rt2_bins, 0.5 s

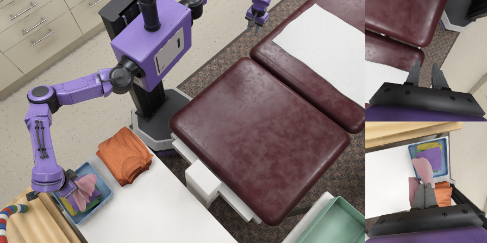R 203 -665 1047, -9 1 -100, -98 18 9, 6. L 329 407 942, 0 0 -100, -100 0 0, 30. Base. Camera 654 -547 2024, -26 30 -92, 80 60 -4

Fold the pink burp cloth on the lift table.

0 177 173 144 118 103 129 255 128 128 128 128 128 128 172 128 128 128
